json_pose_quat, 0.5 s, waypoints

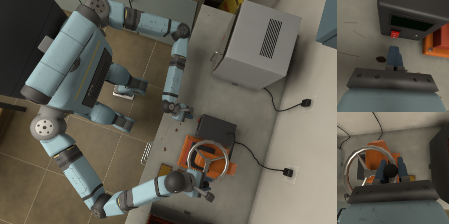R 761 -284 369, 77 9 -63, 11 -99 0, 24. L 633 -4 52, 79 -1 -62, -1 -100 0, 0. Camera 547 -160 1207, -3 12 -99, 95 33 1
{"right": {"position": [0.761, -0.284, 0.369], "rotation": [0.024, -0.901, -0.051, -0.430], "gripper": 0.024}, "left": {"position": [0.633, -0.004, 0.052], "rotation": [0.003, 0.899, -0.005, 0.437], "gripper": 0.000}}

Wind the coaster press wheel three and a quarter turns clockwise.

{"right": {"position": [0.665, -0.223, 0.370], "rotation": [0.027, -0.901, -0.060, -0.430], "gripper": 0.019}, "left": {"position": [0.632, -0.004, 0.053]}}
